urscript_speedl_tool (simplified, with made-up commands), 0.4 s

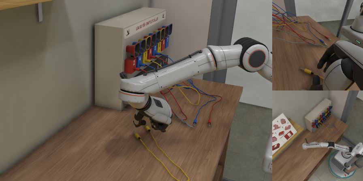R 75 634 1216, -19 87 45, 93 0 38, 11, tips 24 43 154, 25 90 157, 9 61 105, -14 57 93, -30 55 84. Base. Camera 684, 2 37 93, 100 -4 0

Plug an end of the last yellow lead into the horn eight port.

speedl(in_tool([0.015, -0.002, 0.021, -0.10, 0.01, 0.16]), a=5)
rq_move(235)
set_thumb([0.000, 0.000, 0.000])
set_index([0.000, 0.000, 0.000])
set_middle([0.000, 0.000, 0.000])
set_ring([0.000, 0.000, 0.000])
set_little([0.000, 0.000, 0.000])
set_base([0.000, 0.000, 0.000])
